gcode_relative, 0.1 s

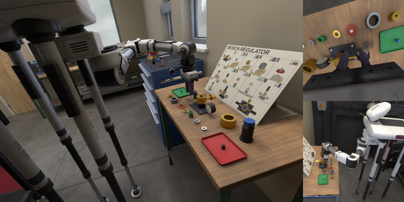R 620 26 938, 0 0 -100, 0 100 0, 32. Base. Camera 309 -633 1282, 12 88 -46, 96 -22 -17

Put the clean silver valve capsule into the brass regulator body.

G91 G1 X2.9 Y23.6 Z-2.2
